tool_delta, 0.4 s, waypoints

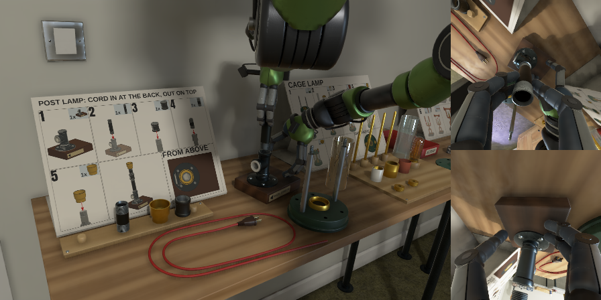R 170 389 897, -43 90 -9, 67 25 -70, 60, tips 0 -39 145, 12 38 146, -12 38 147. L 121 241 852, 0 100 0, 32 0 95, 17, tips 0 16 144, 12 -18 146, -12 -17 146. Base. Camera 451, 2 36 93, 100 -5 0

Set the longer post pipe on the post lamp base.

R501505506501500499507t500500500i500515503m500500500 L500502513500500505485t500489495i500511496m500509497 B500500500
